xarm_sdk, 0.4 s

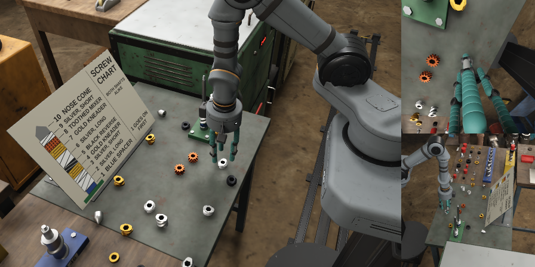R 428 -81 51, -1 0 -100, -58 -81 1, 47. Base. Camera 265 612 841, 23 -67 -70, -95 -32 -1
arm.set_servo_cartesian([428.1, -81.1, 51.4, 179.3, 0.5, -35.6])
arm.set_gripper_position(312)
base.move(0.0, 0.0, 0.0)

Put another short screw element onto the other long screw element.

arm.set_servo_cartesian([428.1, -81.1, 42.4, 179.9, 0.2, -35.7])
